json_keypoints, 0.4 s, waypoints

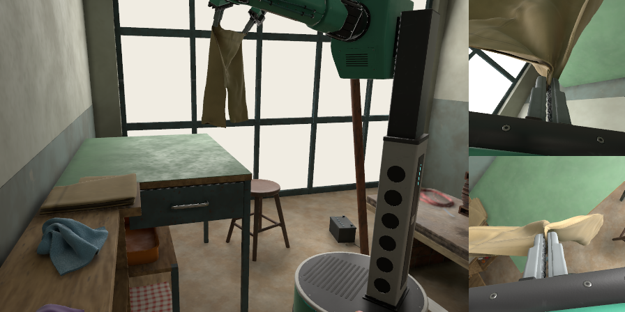R 700 -22 1409, 38 43 -82, 39 -88 -28, 4. L 602 302 1411, 53 -24 -81, -2 95 -30, 3. Base. Camera -439 1445 1225, 61 -75 -25, -77 -64 1
{"right": {"points": [654.1, -73.6, 1507.0, 694.9, -11.0, 1412.3, 704.3, -32.1, 1405.5]}, "left": {"points": [538.9, 330.3, 1509.0, 602.0, 312.7, 1407.8, 602.6, 290.3, 1414.7]}, "base": [0.0, 0.0, 0.000]}

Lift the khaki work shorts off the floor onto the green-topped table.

{"right": {"points": [653.0, -73.6, 1507.8, 693.6, -10.4, 1413.4, 703.6, -32.8, 1406.2]}, "left": {"points": [537.7, 330.7, 1509.7, 600.9, 311.5, 1409.0, 601.4, 292.4, 1414.9]}, "base": [3.2, -2.2, 0.010]}
